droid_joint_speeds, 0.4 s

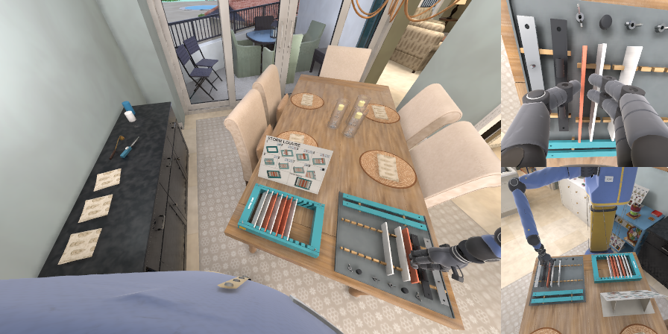R joints 72 75 -108 95 -53 -5 18, 562 -647 85, 0 6 -100, 1 100 6, 12, tips 0 -18 177, 15 17 178, -15 16 178. Torso joints 926. Base. Camera 128 16 973, 61 24 -76, 35 -94 -1

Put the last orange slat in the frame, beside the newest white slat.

[-0.01, -0.01, 0.00, -0.01, 0.01, 0.00, 0.00, 0.92, 0.000, 0.000, 0.000, 0.000, 0.000, 0.000, 0.000, 0.000, 0.000, 0.000, 0.000, 0.000, 0.000]
